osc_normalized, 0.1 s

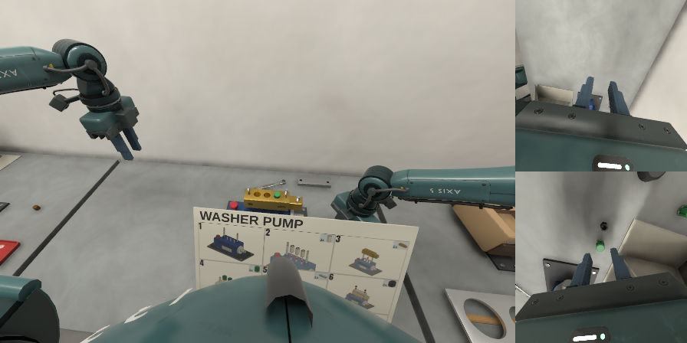R 410 -197 58, -8 11 -99, -87 -50 1, 34. L 468 372 270, 0 1 -100, 100 0 0, 28. Base. Head 6 45. Camera 110 9 588, 70 8 -71, 11 -99 0

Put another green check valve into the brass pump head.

[0.002, -0.004, -0.013, 0.000, 0.000, 0.000, 0.37, 0.000, 0.000, 0.000, 0.000, 0.000, 0.000, 0.49, 0.000, 0.000, 0.000, 0.000, 0.000]
